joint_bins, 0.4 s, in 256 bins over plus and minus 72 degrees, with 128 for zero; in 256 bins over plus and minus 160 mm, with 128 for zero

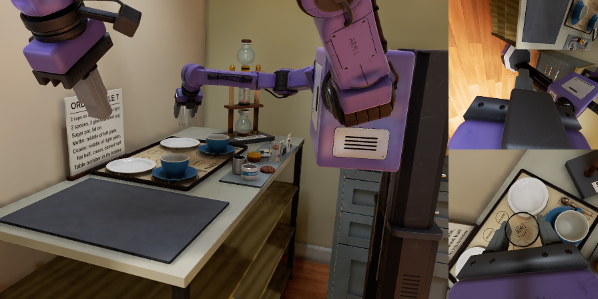R joints 63 65 120 87 -107 -105 -68, 597 -531 178, 31 -55 -77, -87 -50 0, 57. L joints 161 46 -5 66 31 -124 10, 458 481 368, -7 -53 -85, -22 -82 53, 0. Torso joints 738. Base. Camera 201 1000 464, 15 -95 -26, -99 -16 2

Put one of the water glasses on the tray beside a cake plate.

133 106 127 83 116 172 69 129 128 128 128 128 128 128 128 1 129 128 128 128
